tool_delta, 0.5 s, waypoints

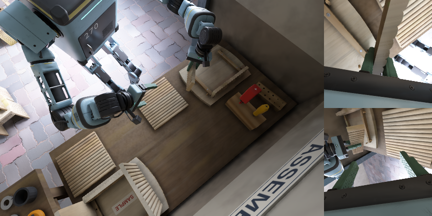R -96 632 285, 53 71 47, -53 71 -46, 92. L 108 747 478, -30 94 -15, -95 -27 18, 17. Base. Camera 880, -6 94 33, 100 6 0

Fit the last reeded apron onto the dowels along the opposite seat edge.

R500500500 L381422476517477561483
